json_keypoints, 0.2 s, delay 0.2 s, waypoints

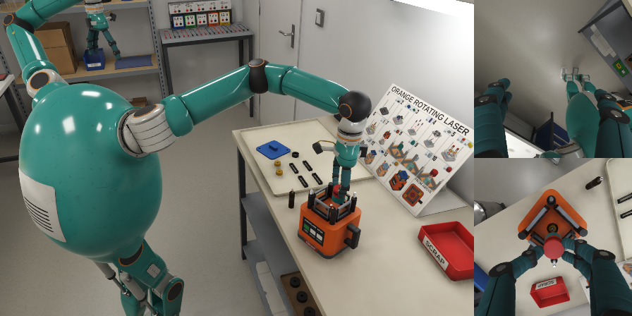R 252 -664 192, 2 1 -100, 90 44 2, 26, tips 0 -22 145, 12 21 147, -12 21 146. L 300 300 391, 0 0 -100, 0 -100 0, 126, tips 0 75 145, 12 -74 147, -12 -74 147. Base. Camera -486 -869 772, 67 49 -55, 57 -82 -3
{"right": {"points": [250.3, -665.3, 311.8, 231.6, -674.6, 191.4, 273.0, -654.1, 192.2], "thumb": [0.0, -22.3, 145.5], "index": [11.5, 21.3, 146.7], "middle": [-11.5, 20.7, 146.2]}, "left": {"points": [300.1, 300.5, 510.7, 300.0, 227.4, 390.7, 300.0, 373.5, 390.6], "thumb": [0.0, 75.1, 145.4], "index": [11.5, -74.1, 146.5], "middle": [-11.5, -74.1, 146.5]}, "base": [0.0, 0.0, 0.000]}

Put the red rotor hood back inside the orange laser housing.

{"right": {"points": [250.2, -665.0, 309.8, 237.8, -671.4, 189.5, 266.8, -657.3, 190.1], "thumb": [0.0, -14.3, 142.9], "index": [11.5, 13.9, 144.4], "middle": [-11.5, 15.8, 144.7]}, "left": {"points": [300.2, 299.9, 510.8, 300.2, 226.8, 390.8, 300.2, 372.9, 390.9]}, "base": [-0.2, 0.0, 0.000]}
